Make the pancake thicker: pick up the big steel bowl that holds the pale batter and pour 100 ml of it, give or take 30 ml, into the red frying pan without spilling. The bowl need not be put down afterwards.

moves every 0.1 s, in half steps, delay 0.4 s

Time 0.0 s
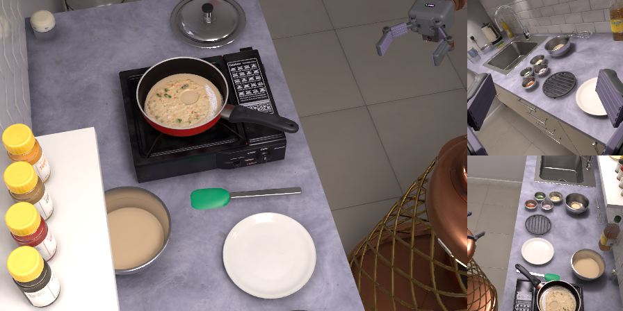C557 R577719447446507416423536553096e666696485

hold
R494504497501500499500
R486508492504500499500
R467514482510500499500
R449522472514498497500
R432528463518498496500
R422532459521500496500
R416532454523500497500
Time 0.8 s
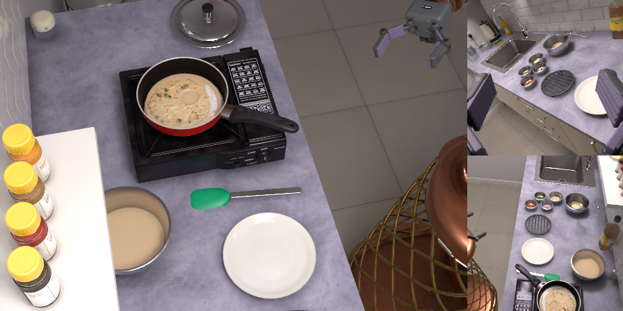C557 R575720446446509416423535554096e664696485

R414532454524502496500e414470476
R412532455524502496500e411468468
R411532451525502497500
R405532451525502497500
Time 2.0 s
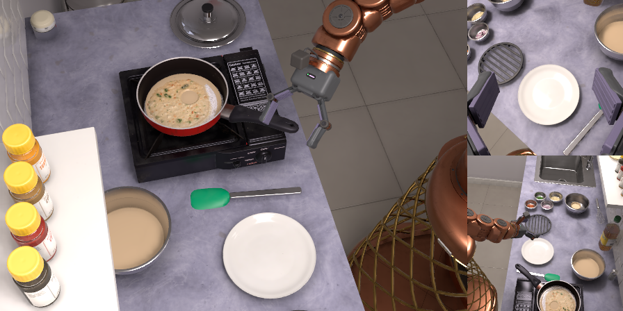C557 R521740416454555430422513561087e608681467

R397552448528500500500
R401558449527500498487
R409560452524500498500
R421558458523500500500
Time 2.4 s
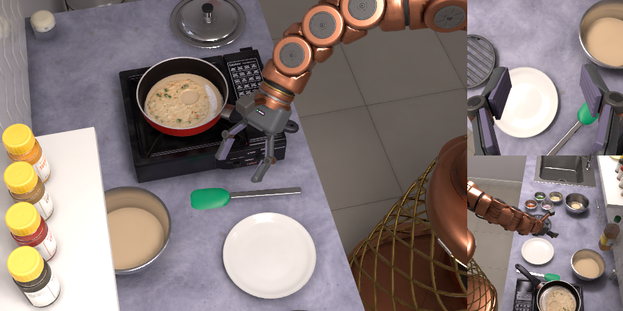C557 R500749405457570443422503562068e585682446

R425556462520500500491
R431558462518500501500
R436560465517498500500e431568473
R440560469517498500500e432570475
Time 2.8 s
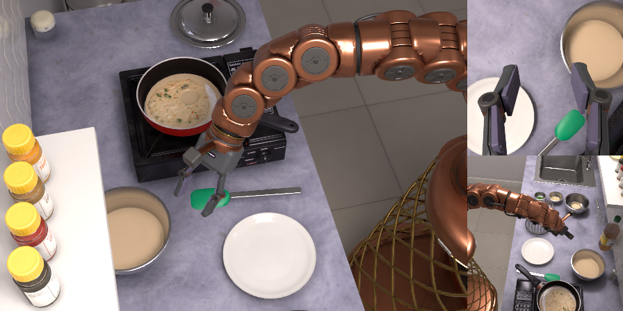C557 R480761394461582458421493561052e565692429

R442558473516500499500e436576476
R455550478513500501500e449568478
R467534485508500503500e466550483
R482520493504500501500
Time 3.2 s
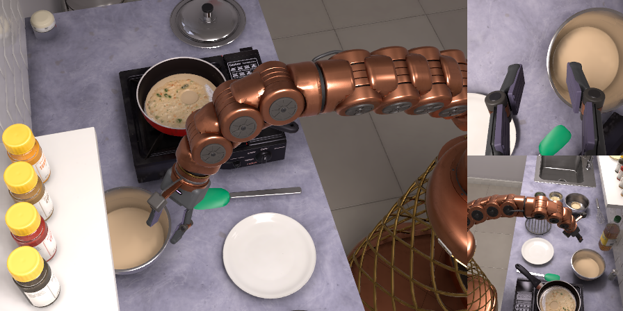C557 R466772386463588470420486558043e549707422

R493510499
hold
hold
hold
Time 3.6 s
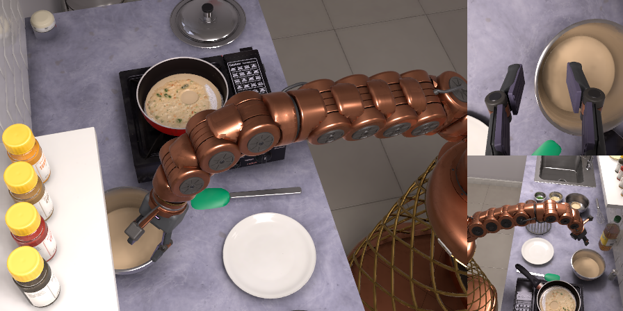C557 R458781382463590477419481556043e537721417

R506508506
R511520511500500500497
R516542521
R517560525500500500496
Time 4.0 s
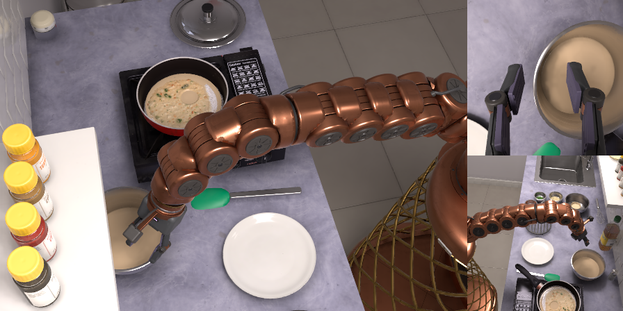C557 R457782382463590478419481556043e537723417

R513578524
R504584518501500499497
R496574510
R499556507501500501464
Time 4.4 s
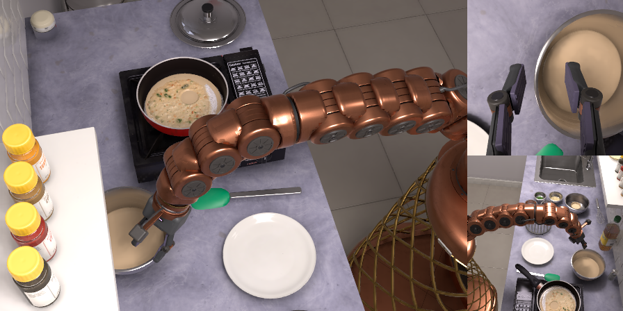C557 R460789385463590477419481556039e539721417

R497536503
R496524501
hold
hold
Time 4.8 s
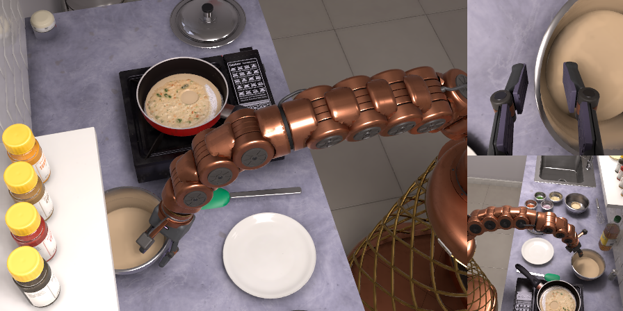C557 R460805389464591478419482556035e538727418

R500498500
hold
hold
R500498500500500500500
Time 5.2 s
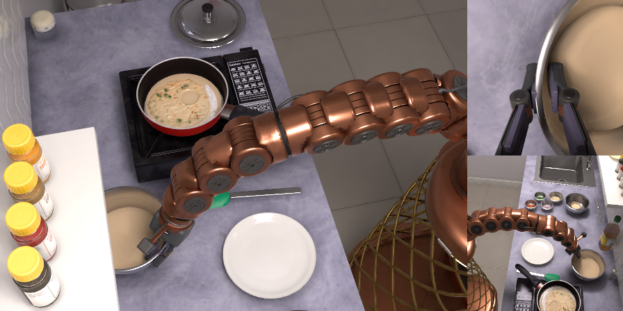C557 R460809389463590478419481556007e537730418

hold
hold
R500496500
hold
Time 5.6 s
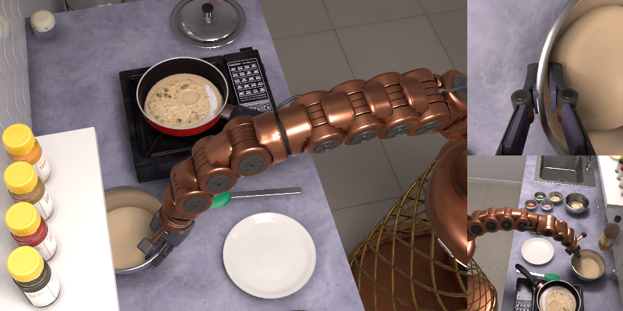C557 R460809389463590478420481556007e537730418

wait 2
R500490500
R500480500
R500462503
R500446503
R501424504
R501410507
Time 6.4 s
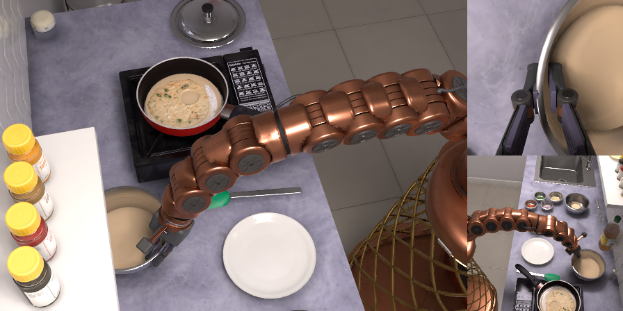C557 R460809389464590477419482556007e536730418

R504400516503502503500
R503398520
R507396527503504506500
R510400535504504507500
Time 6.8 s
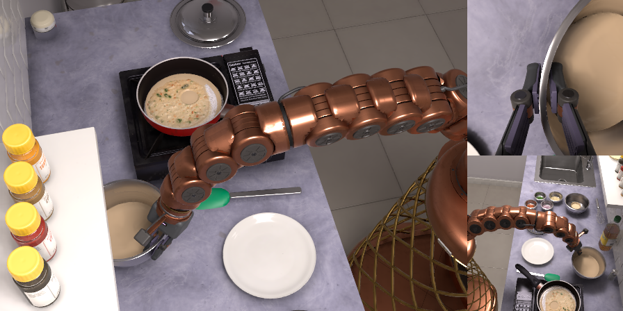C557 R460798389464590477419482556007e538724419

R516408547506504506500
R514424554506504506500
R516450555506504506500
R514470551504504504500
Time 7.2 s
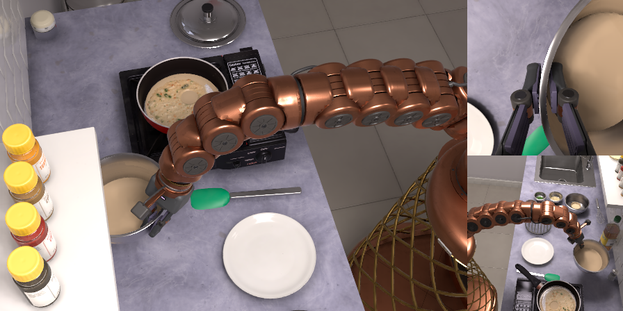C557 R461778393462590479421481558007e542713421

R513484538
R507492524
R504496510
hold
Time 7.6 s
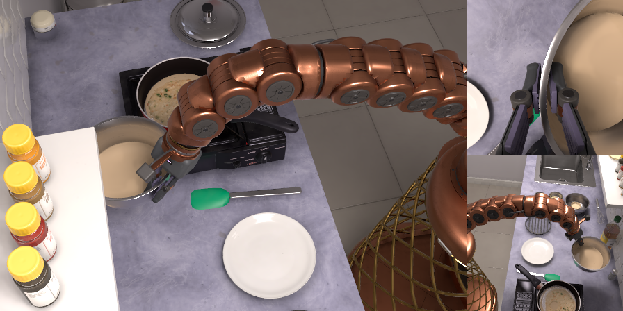C557 R464762403459589482423477560007e548703426

R500498500503500503500
R500498500
R500496500504500504500
hold
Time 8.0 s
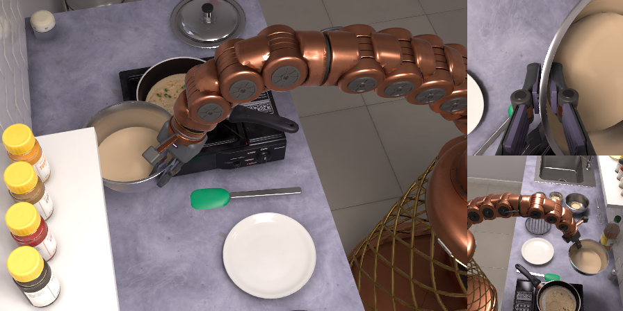C557 R465760409459589483424476561007e550700429

hold
R506496511499500504500
R510492524496500504500
R517486545492498506500
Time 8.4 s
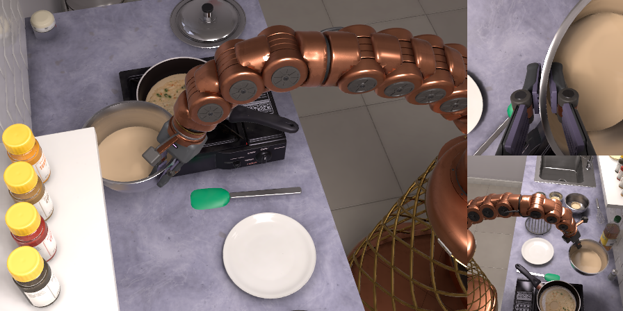C557 R465761409458589483424476560007e551700428

R524482564486498509500
R533478583479500513500
R536478592476500513500
R533476589472498514500
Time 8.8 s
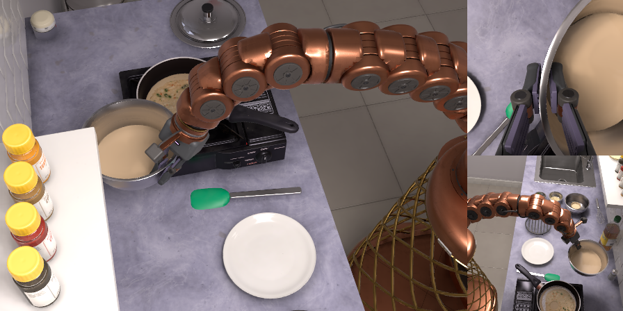C557 R466760411457588481424476561007e552699430

R530482578470498513500e540498605
R524480564470500516500e539508595
R520480551470502516500e536516586
R513484532472500514500e527522572
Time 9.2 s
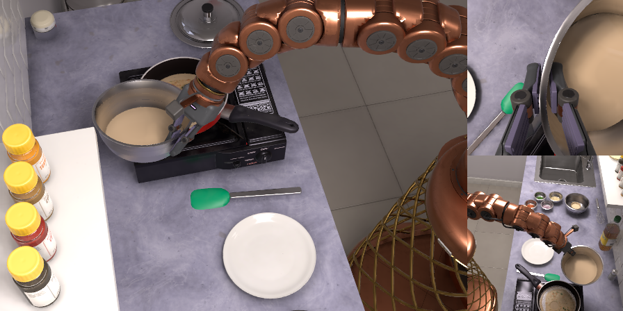C557 R472757427450581468425480563008e561692447

R507484521475500511500e517524557
R504488513482500510500e511518537
R503492508490502507500
R501496504494502506500
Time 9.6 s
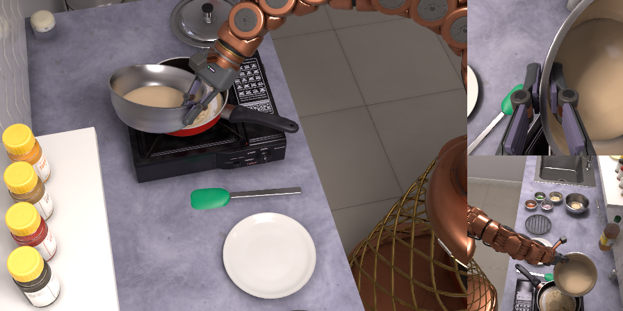C557 R477753440444566449426488567008e570694469

R501496501
hold
hold
hold
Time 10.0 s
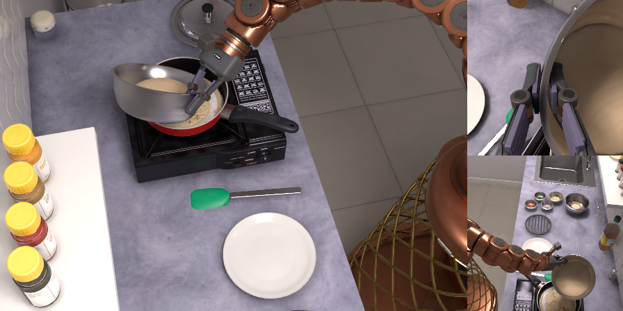C557 R478751444440554440427494568008e572698477

hold
hold
hold
R501498501
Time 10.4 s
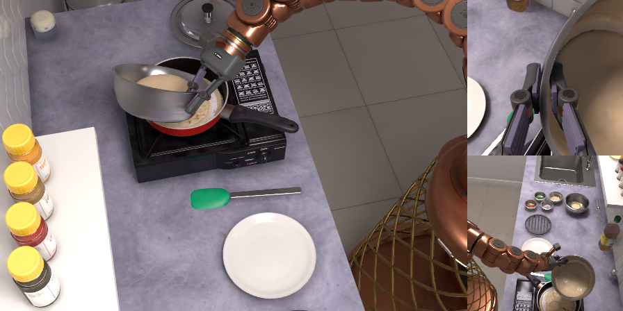C557 R478751444440552440427495568008e573699478

hold
hold
hold
hold
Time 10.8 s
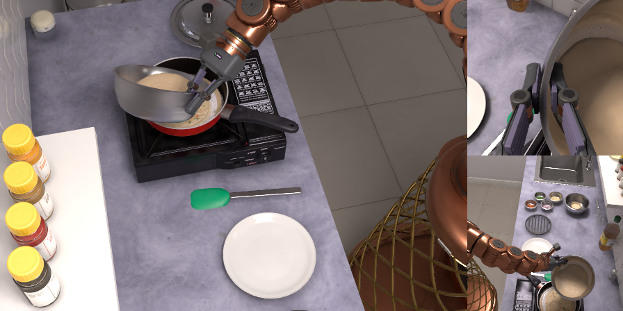C557 R478751444440552440427495568008e573699478

hold
hold
hold
hold
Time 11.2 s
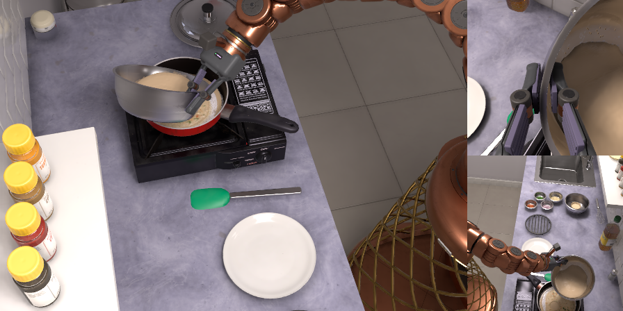C557 R478751444440552440427495568008e573699478

hold
hold
hold
hold
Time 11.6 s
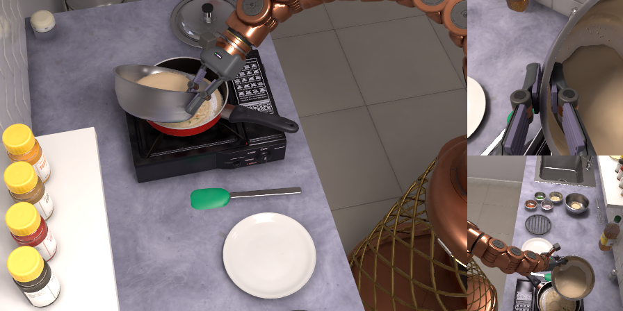C557 R478751444440552440427495568008e573699478

hold
hold
hold
hold
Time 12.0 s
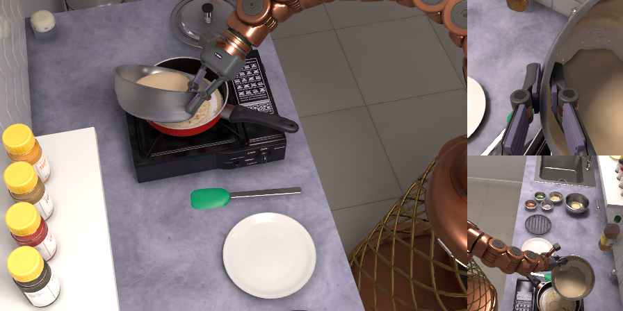C557 R478751444440552440427495568008e573699478

hold
hold
hold
hold
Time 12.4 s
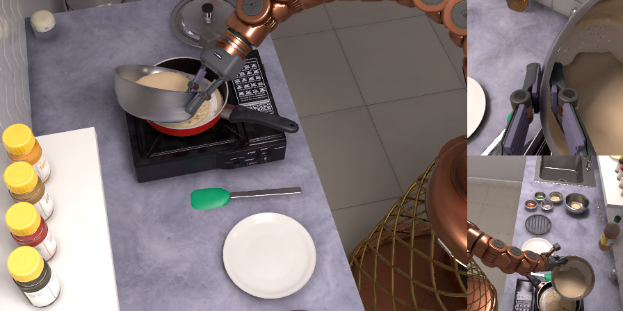C557 R478751444440552440427495568008e573699478

hold
hold
hold
hold
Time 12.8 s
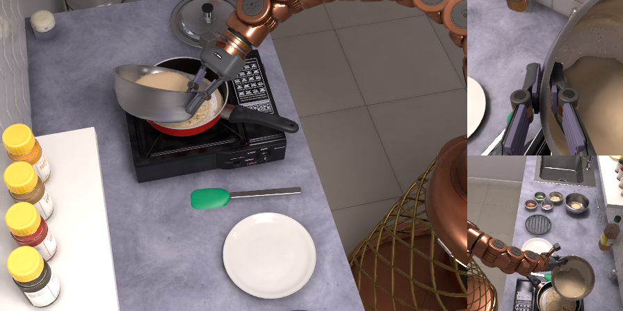C557 R478751444440552440427495568008e573699478

hold
hold
hold
hold
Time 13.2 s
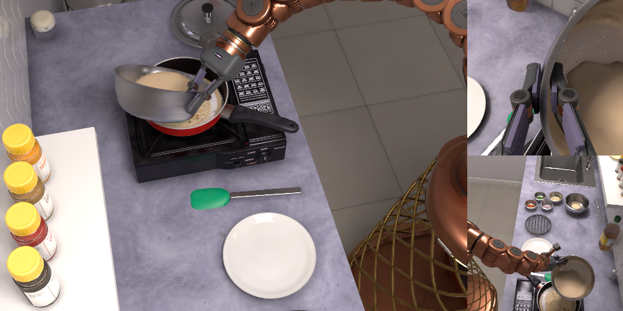C557 R478751444440552440427495568008e573699478

hold
hold
hold
hold
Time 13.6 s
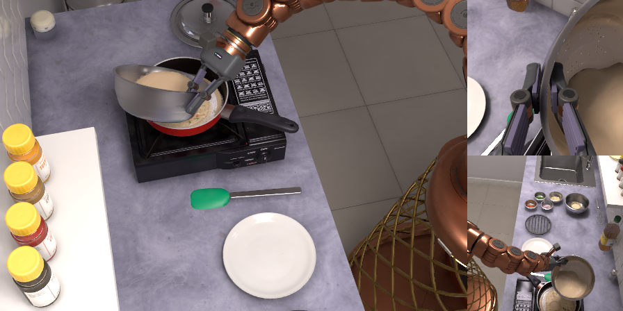C557 R478751444440552440427495568008e573699478

hold
hold
hold
hold
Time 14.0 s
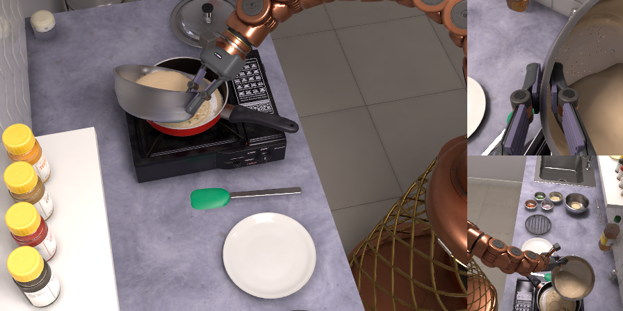C557 R478751444440552440427495568008e573699478

hold
hold
hold
hold
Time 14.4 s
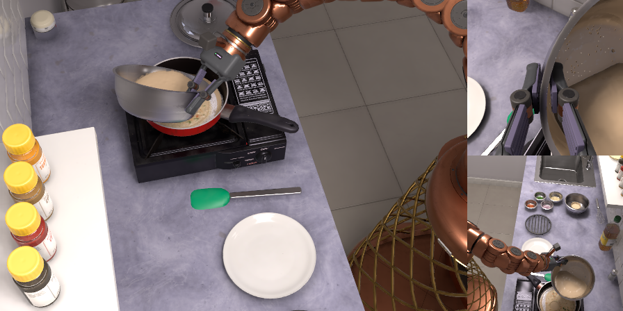C557 R478751444440552440427495568008e573699478

hold
hold
hold
hold
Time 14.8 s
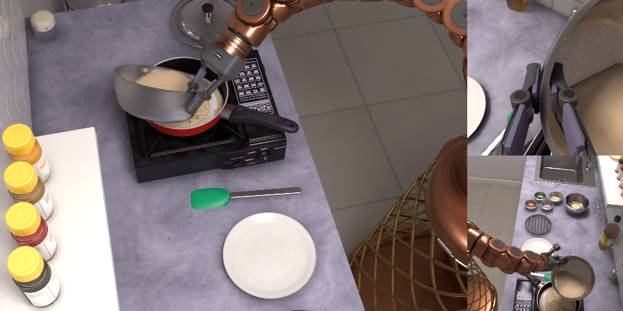C557 R478751444440552440427495568008e573699478

hold
hold
hold
hold
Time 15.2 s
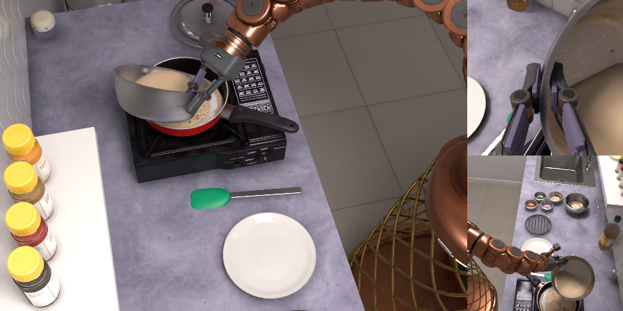C557 R478751444440552440427495568008e573699478

hold
hold
hold
hold
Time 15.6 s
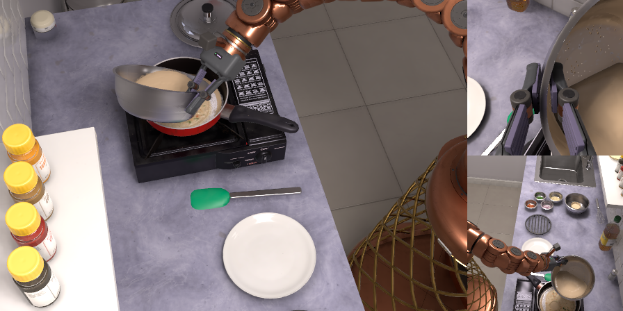C557 R478751444440552440427495568008e573699478

hold
hold
hold
hold
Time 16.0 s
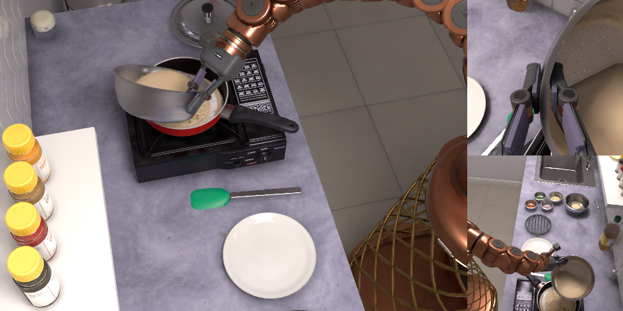C557 R478751444440552440427495568008e573699478

hold
hold
hold
hold
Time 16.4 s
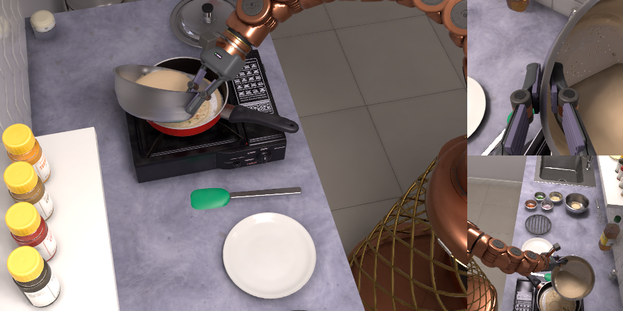C557 R478751444440552440427495568008e573699478

hold
hold
hold
hold
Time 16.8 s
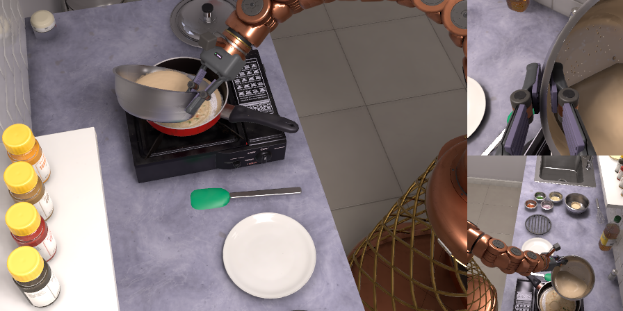C557 R478751444440552440427495568008e573699478

hold
hold
hold
hold
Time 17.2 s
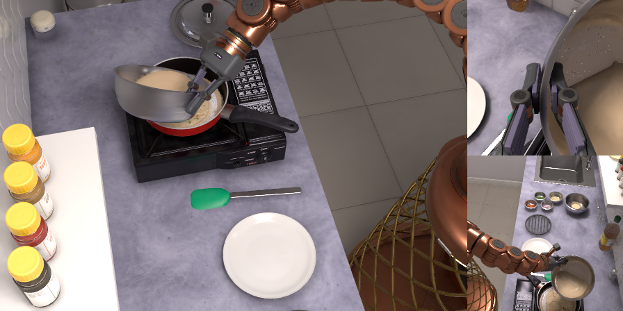C557 R478751444440552440427495568008e573699478

hold
hold
hold
hold
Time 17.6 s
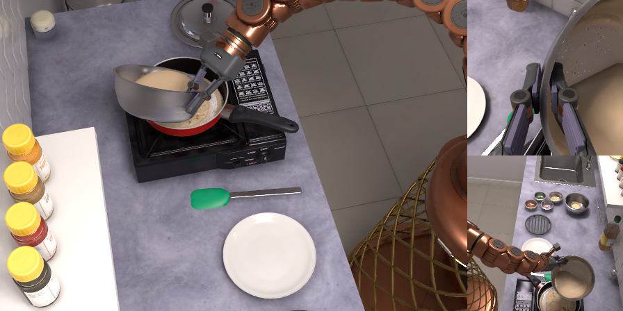C557 R478751444440552440427495568008e573699478

hold
hold
hold
hold
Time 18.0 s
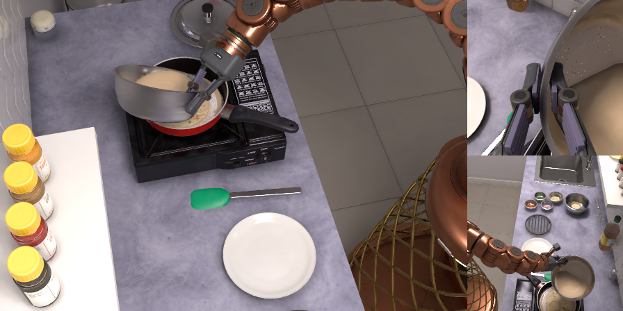C557 R478751444440552440427495568008e573699478

hold
hold
hold
hold
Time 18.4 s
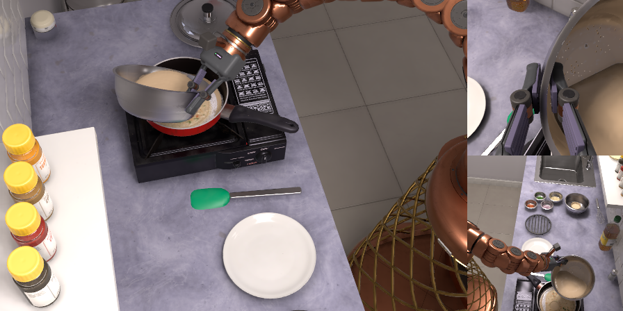C557 R478751444440552440427495568008e573699478

hold
hold
hold
R501496501499498504500
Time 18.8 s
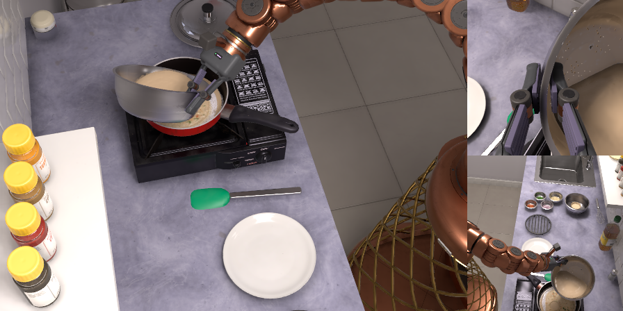C557 R478751444440552440427495568008e573699478

R503494503494498506500
R504492510486500509500
R506486514479502510500
R507486518475500511500
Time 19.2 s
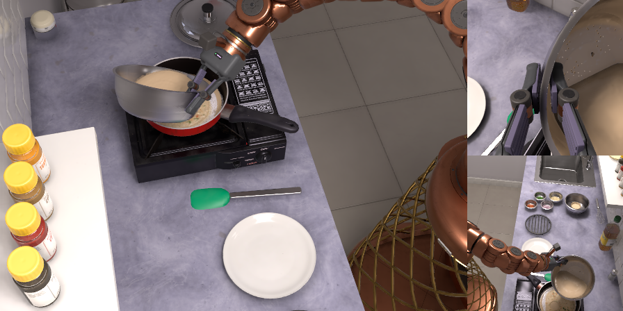C557 R478751444440552440427495568008e573699478

R507486518476500513500
R506490517480500511500
R507492510486500509500
R504496504493500504500
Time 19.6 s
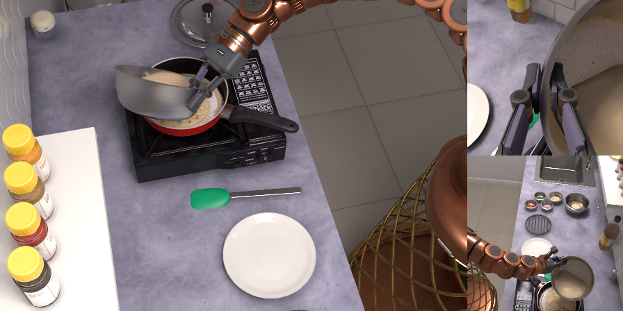C557 R479750445438543434427500568008e574703484

R503496503496500504500
R501496504
R501496504497500503500
R503496503497500503500
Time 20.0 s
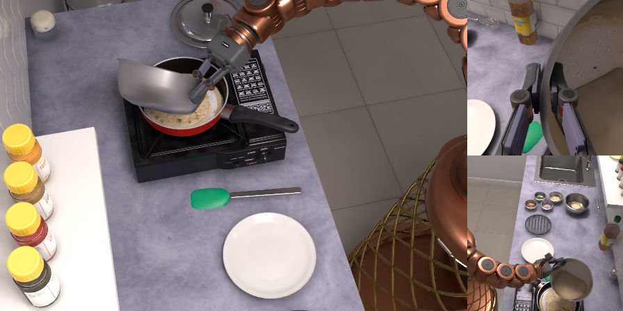C557 R480748449436528428427506568008e577711491

R503498503497500506500
R501496504497500506500
R500496503497500503500
R500498503497500503500
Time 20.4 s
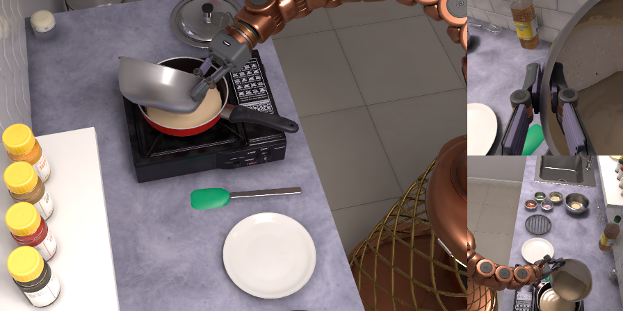C557 R480747449436525428427508568008e577712492

R503498503
R503498503499500504500
R501496504497500503500
R501498504496500504500
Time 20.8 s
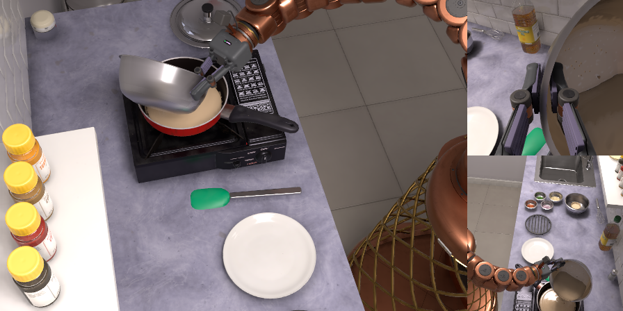C557 R480747450436522427427509567008e578714493

R501498504
R503496503499500504500
R500496503497500503500
R501496504496500504500
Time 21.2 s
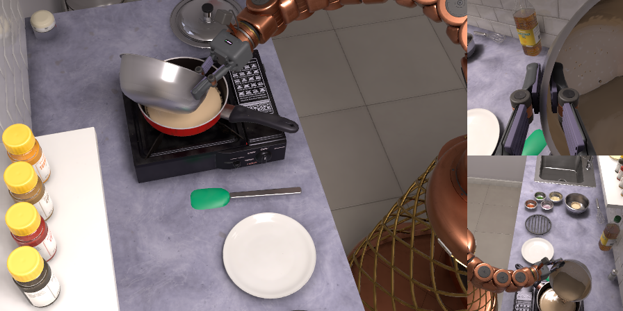C557 R481747451435520426426510567008e578715494

hold
R501496504497500503500
R501498504497500503500
R501498504496500504500
